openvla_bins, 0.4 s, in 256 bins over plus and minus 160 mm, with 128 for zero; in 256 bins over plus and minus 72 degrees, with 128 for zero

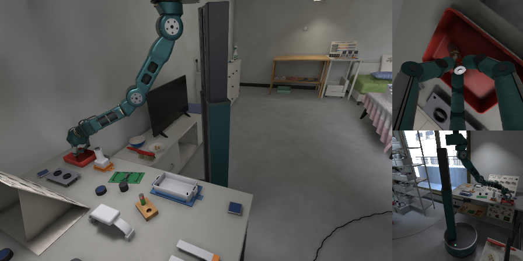R -652 115 1024, -38 72 58, 85 52 -10, 13, tips 0 -13 152, 14 8 152, -13 8 152. Base. Camera 601, -6 -88 -47

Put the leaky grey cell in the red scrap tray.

134 134 128 128 127 128 0 128 128 128 128 128 128 128 128 128 128 128 128
